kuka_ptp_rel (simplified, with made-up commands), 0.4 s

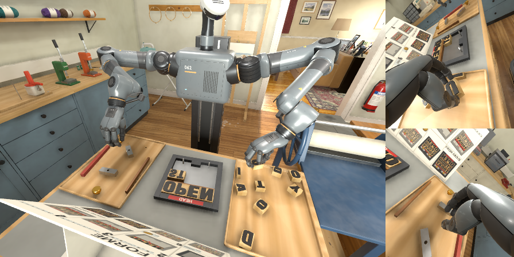R joints 37 93 -47 139 50 -59 66, 504 -232 113, 0 -1 -100, 100 9 0, 18, tips 17 29 124, 25 64 124, 6 64 124, -13 40 67. L joints 73 117 -88 135 123 -37 -45, 415 304 82, 1 0 -100, -51 86 0, 37, tips 17 -20 123, 26 -74 124, 6 -73 124, -13 -41 59. Torso joints 648. Base. Camera 945 200 538, -80 -23 -55, -29 96 2

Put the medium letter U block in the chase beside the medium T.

R: PTP_REL {A1 -0.37, A2 0.52, A3 0.08, A4 0.25, A5 -0.17, A6 0.51, A7 0.20}
R: GRIP(17.6)
L: PTP_REL {A1 8.60, A2 -20.97, A3 -0.96, A4 -13.05, A5 9.80, A6 -16.98, A7 -23.57}
L: GRIP(22.4)
L: SET_ring({ring_x -0.1, ring_y -0.8, ring_z -1.5})
SET_torso({t1 1.0})
